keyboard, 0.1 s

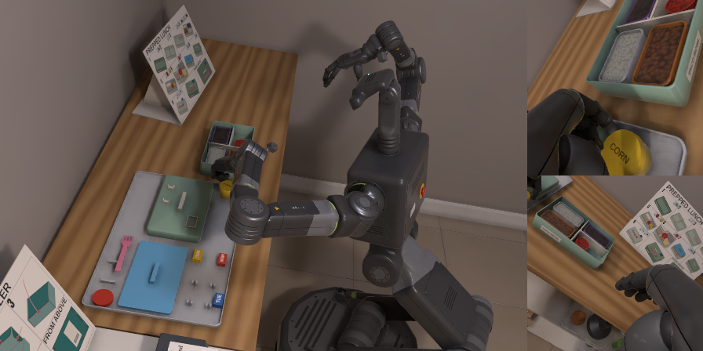R 397 1039 1812, 0 100 0, -99 0 11, 96, tips 15 -12 123, 21 106 124, 4 106 125, -13 107 122, -28 104 102. L 45 1275 1531, 0 100 0, 65 0 -76, 34, tips 15 -12 125, 15 -78 125, 6 -43 74, -10 -40 66, -21 -39 59. Base. Camera 1321, 8 62 78, 99 -12 0

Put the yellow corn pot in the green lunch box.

L> x16 thumb 0 -6 -1 index 0 5 -1 middle 0 0 -2 ring 0 -1 -2 little 0 0 -2
